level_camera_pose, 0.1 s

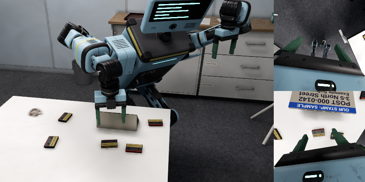R -88 562 828, 0 100 0, 99 0 17, 82. L 414 409 1173, 0 100 0, -84 0 -54, 110. Camera 652, 1 46 89, 100 -2 0
R478641457500600500599500517082 L604602543500600500416500446110

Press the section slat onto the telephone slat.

R477648451500600500599500512082
